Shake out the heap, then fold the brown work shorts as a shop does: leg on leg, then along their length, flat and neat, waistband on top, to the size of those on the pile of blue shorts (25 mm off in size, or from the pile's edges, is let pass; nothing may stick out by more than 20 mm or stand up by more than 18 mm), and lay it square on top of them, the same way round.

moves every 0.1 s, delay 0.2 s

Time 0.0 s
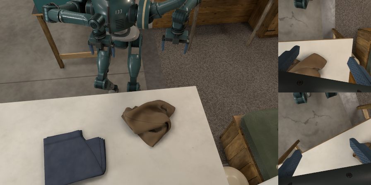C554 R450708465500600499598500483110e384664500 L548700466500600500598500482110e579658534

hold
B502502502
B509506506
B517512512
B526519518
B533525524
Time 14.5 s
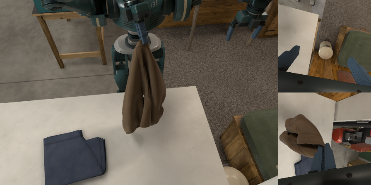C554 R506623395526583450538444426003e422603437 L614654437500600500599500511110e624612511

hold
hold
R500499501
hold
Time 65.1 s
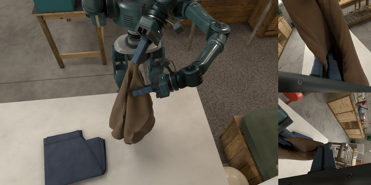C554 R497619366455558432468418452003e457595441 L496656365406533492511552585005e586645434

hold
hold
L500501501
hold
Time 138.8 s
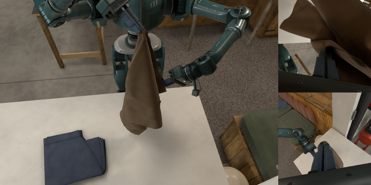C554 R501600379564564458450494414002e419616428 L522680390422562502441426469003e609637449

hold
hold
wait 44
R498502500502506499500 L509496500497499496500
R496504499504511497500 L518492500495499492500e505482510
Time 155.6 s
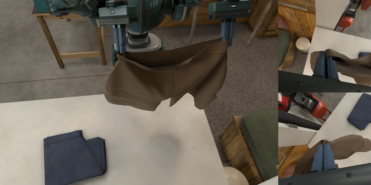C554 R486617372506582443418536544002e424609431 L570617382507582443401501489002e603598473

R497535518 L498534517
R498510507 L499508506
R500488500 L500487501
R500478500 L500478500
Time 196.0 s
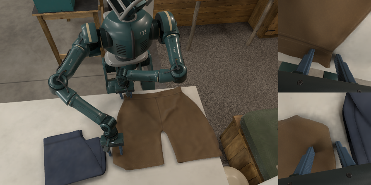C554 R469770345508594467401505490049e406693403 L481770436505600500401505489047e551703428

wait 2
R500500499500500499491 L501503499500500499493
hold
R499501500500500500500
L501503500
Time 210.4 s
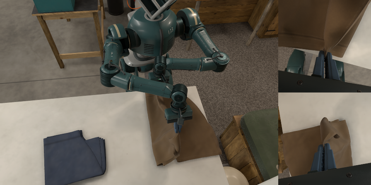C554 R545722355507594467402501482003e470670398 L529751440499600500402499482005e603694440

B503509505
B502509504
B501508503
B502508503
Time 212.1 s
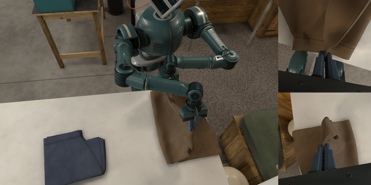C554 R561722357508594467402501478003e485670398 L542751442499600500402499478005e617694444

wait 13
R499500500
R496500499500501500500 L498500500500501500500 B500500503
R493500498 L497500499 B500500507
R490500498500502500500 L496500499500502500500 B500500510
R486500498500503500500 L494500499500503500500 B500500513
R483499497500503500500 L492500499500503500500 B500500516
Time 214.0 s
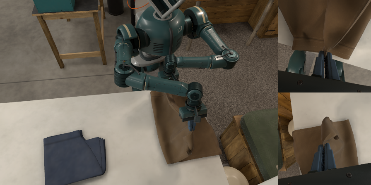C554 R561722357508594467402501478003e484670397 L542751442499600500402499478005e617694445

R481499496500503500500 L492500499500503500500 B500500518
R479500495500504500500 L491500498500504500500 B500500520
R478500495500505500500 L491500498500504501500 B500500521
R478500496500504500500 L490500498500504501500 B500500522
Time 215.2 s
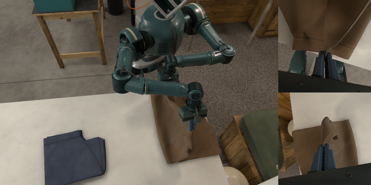C554 R561722357508594467402501479003e483671389 L542751442499600501402499478005e616694455

L499500500
hold
hold
hold
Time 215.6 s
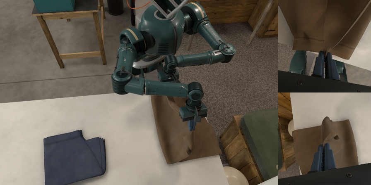C554 R561722357508594467402501479003e483671389 L542751442499600501402499478005e616694456

R500500500
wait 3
R512502503499500502500 L505500502499500504500
R524505506498501504500 L510500505498500508500
R529506507498501505500 L513501506498500509500
R526507507498501505500 L512502505498500509500
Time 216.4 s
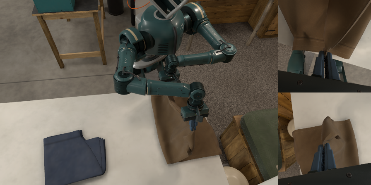C554 R564723358506594467402499479003e485671389 L543751442495600499402495478005e618695457

R524508506498501504500 L510502504499500509500
R524509506498501504500 L510502504499501509500
R522510506498501504500 L509502505498501509500
R520510505498500504500 L508502504498500509500
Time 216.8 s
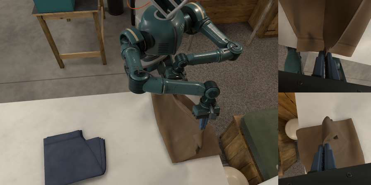C554 R577727361498593464402490481003e504671390 L549752445480598497404480479005e632700467

R518511505498500504500 L507502503498500509500
R517512505498501504500 L506502503498500509500
R517512504499501503500 L506503503498500508500
R515513504499500503500 L506504503499500506500
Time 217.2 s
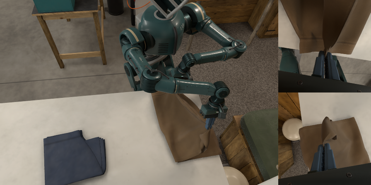C554 R585731363492592461403484482003e513673392 L552753446469595494407468480004e639703473

R514515504499500503500 L506505503499500505500
R514516504499500502500 L506505503499501505500
R514518504499500502500 L505505503499501506500
R513518503498501502500 L505506502499500505500
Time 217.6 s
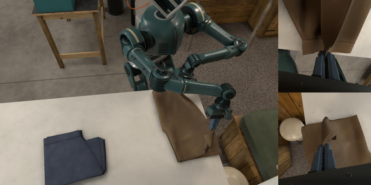C554 R591738365488591461404479483003e523676395 L555754447460591492411459481004e644707481

R512520503498501502500 L505507502499500505500
R511521503499500502500 L504508502499500505500
R510522502499500502500 L503508502499500505500
R509523502499500502500 L503508502499500505500
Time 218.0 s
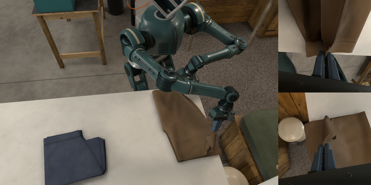C554 R597746366484590459404476484003e532682400 L557757448453588491414452482004e648711488

R507524502499500502500 L502508501499500506500
R506523502499500502500 L501508501499500505500
R503514501 L501505501499500503500
hold
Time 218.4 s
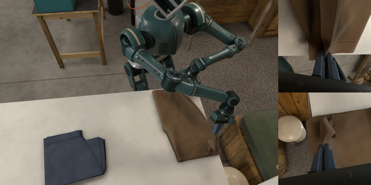C554 R600757367481589458405472484003e538689404 L558761449446584489418445483004e650714495

L500500500
hold
hold
R500500500500501501500
hold
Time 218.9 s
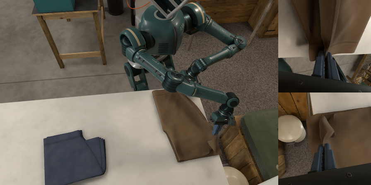C554 R601759368481588458405472484003e540692406 L558762449445583489419444484004e651716497

R501501501499500501500 L500501500499500502500
R501503500498500502500 L499501500498500506500
R501505500497500503500 L500502500498500509500
R500505500497500503500 L500502500498500510500
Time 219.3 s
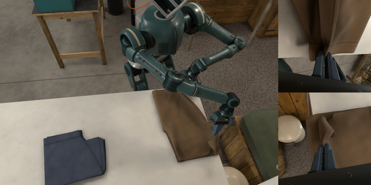C554 R601759368479588457406470485003e541692407 L558762449444582488419443484004e651716497

R500506501497501503500 L499502500497500510500
R500506500497501504500 L500502500497500509500
R500505500497501504500 L500502500497500509500
R500505500497501503500 L500502500497500510500
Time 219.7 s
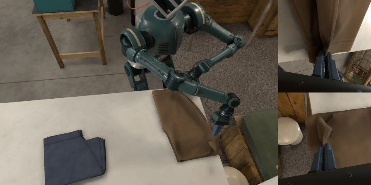C554 R601761368475585454407466487003e544694410 L558763449434573485428432486004e652719505

R500506500497500503500 L500502500497500510500
R500506500497500503500 L500502500498500509500
R500504501498500503500 L500501500498500507500
L500500500
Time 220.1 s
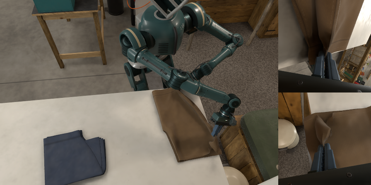C554 R601764368470581450409460490003e548698415 L558764449424562482438422489004e653723512

hold
R500500499
hold
hold
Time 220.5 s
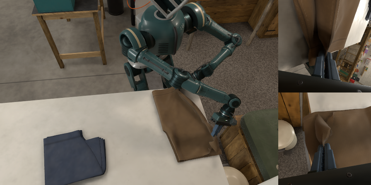C554 R601765368468580449410457491003e550700417 L559764449420557481443418491004e652724514

hold
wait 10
R500500500500500500517 L500500500500500500515
hold
hold
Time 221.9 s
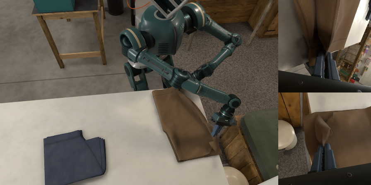C554 R601765368468580449410457491004e550700417 L559764449420558481443418491008e652724514

hold
L501500500
R501500501 L503500501
R502499502 L505500501
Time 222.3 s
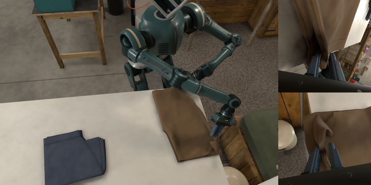C554 R601765368468580449410457491020e550700417 L559764449420558481443418491019e652724514

R504499503 L509499502
R505499504500500500503 L513498502500500500503
R504498505 L514498503
R503496505 L515497503
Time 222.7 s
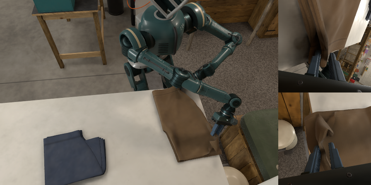C554 R602765369468580449410457491020e551700418 L562764449420558481443418491019e653724516

R503492507501499498500 L516496503
R503487509502498497500 L517494503
R501482509503498498500 L519491502
R499480511504498497505 L522489503501499499505
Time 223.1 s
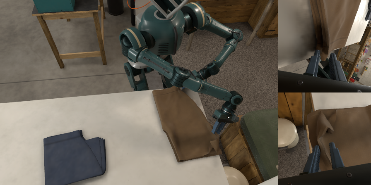C554 R604762372470581449409459489023e551698418 L569762451420557481443418491022e655721521

R496479511506496495500 L528487501502496493500
R491478511508494493505 L533485499503494487504
R485477512509494492500 L537482497504494485500
R481477513510494492504 L540481496504494485504
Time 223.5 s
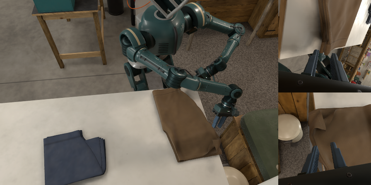C554 R603753376478586454408466481031e544689410 L580757451426564479438423487031e657715527

R480479513510494492500 L541481494504493485500
R479482513509493493500e461484480 L541482492504493486500
R480485513509494493500 L539483490504494486500e504480496
R481487513509494493504 L538484487504494486500
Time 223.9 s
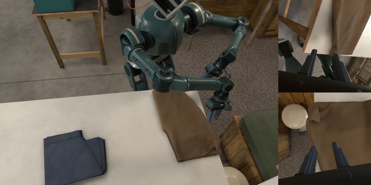C554 R595743382493593465407482469035e527680397 L598748449444580477424440475035e660705530

R481488513508494493500 L537485483504494487500
R480488514508494493500 L538485479503494487503
R480489514508495494500 L538485475503495486500
R480490514508495494504 L538486472504494486500
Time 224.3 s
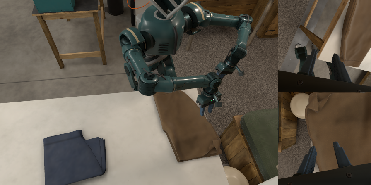C554 R586737388507597477409497458039e510676391 L614741443464590478416458465037e661698526

R480491514509494493500 L538487469504494487500
R478493514509494493500 L538486466503494487500
R478495514508494493500 L537487463503494486500
R481496513507495494500 L533489466503495487500
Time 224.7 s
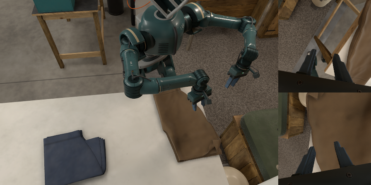C554 R577732394519598490414512451043e495677387 L632735430485597480413477455038e661693514

R489498507 L518494481
L506499494
hold
hold
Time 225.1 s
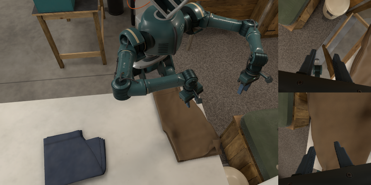C554 R571731399526596499418522448043e482679387 L643731419499599483414491450038e657688500

hold
hold
B500500494
B499499481
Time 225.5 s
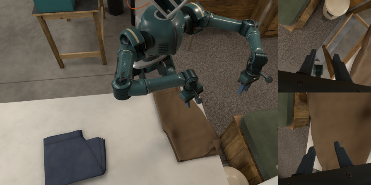C554 R571731399526597499417522448043e482679387 L642731419499599483414491450038e657688500

B499499465
B499498450
B498498440
B498498434
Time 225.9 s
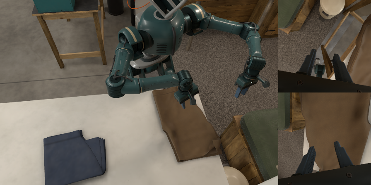C554 R562731396526597497414521454043e476679390 L635731411498599483410490457038e656689494

B498498433
B498498437
B498498445
B499498458
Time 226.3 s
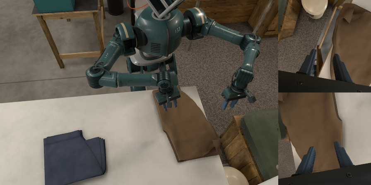C554 R538731392525597491406522473043e453679403 L613731391494599484404491476038e650689469

B499499473
hold
hold
hold
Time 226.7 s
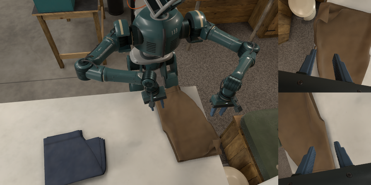C554 R524731392524596489404522483043e438679415 L598731383493599485401491487038e643688453

hold
hold
hold
hold
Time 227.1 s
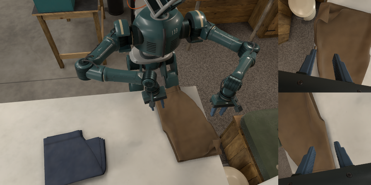C554 R525731392524597489404522483043e439679415 L599731383493599485401491486038e643689453

L504511487497500500500
L508521474495500499500
L510526470494500499500
L510525470493500499500
L510524470493499499500
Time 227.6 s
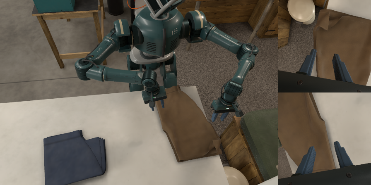C554 R525731392524597489404522483043e439679415 L601737376493598480401491487038e642691452

L509524469493499500500
L509524469493500500500
L510523472494500499500
L506514483496500499500
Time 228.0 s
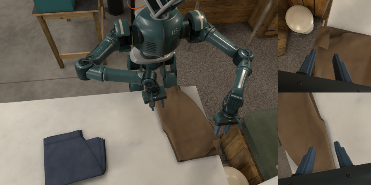C554 R525731392524597489404521483043e439679415 L606749361494595470401490487038e637697447

L501504494
hold
hold
L497503504500507497500
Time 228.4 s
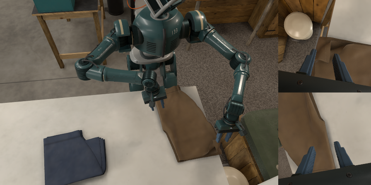C554 R525731392524597489404522483043e439679415 L607753356495594466401490487038e634699446

L494505507501513495500
L493507508501516494500
L493507507501516494497
L494508507501516494500
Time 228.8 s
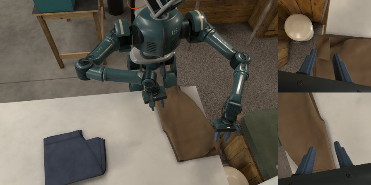C554 R525731392524597489404522483043e439679415 L605754358495594467400495500038e635699446

L494507506501515494500
L495508505501515494500
L496508504501516494500
L497508503501516494500
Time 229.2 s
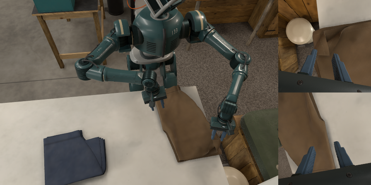C554 R525731392524597489404522483043e439679415 L603758361497595469403505524035e635700446

L497508501500514495500
L498508500500509497500
L499509500
L500509500
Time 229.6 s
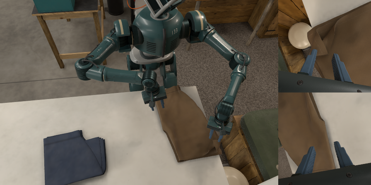C554 R525731392524597489404522483043e439679415 L601762362498596471412512545035e634701446

L499510500
L499509499
L499509499
hold
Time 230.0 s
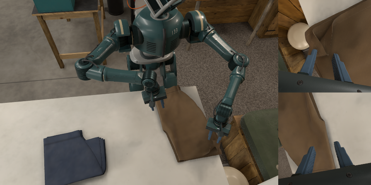C554 R525731392524597489404522483043e439679415 L601766362498596471412512546035e633703446

L500502500500500500497
L500500500500500500496
hold
L500500500500500500503
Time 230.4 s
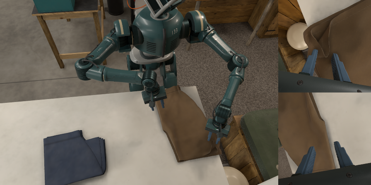C554 R525731392524597489404522483043e439679415 L601768362498596471412512546031e633704445

hold
hold
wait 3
L501500500500500500493
L502500499500500500490
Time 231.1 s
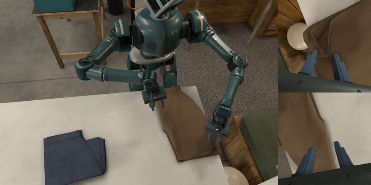C554 R525731392524597489404522483043e439679415 L601768362498596471412512546034e633704445

hold
L501501499500500500490
L501501499500500500490
L501500499500500500495
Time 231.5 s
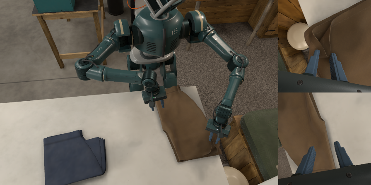C554 R525731392524597489404522483043e439679415 L602768362498596471412513546015e633704445

L501500500
L501500500500500500497
L502500499
L502500499500500500495
